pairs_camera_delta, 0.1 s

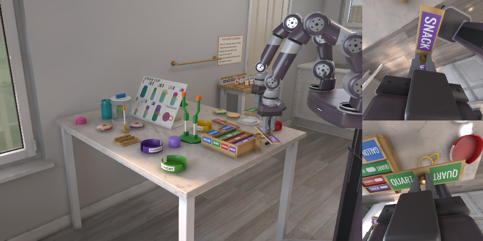R 442 -86 1812, -1 95 31, 73 -20 65, 17. L 388 44 1413, 0 95 32, 99 -4 12, 17. Base. Camera 1555, 0 -95 -32

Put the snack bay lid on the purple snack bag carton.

R: position x=+1 y=-1 z=+0 rotation rx=+0.0 ry=+0.0 rz=+0.1 grip=-6 | L: position x=+1 y=-1 z=+0 rotation rx=+0.0 ry=+0.0 rz=+0.1 grip=-6 | base forward=+41 left=+2 turn_left=+0.8
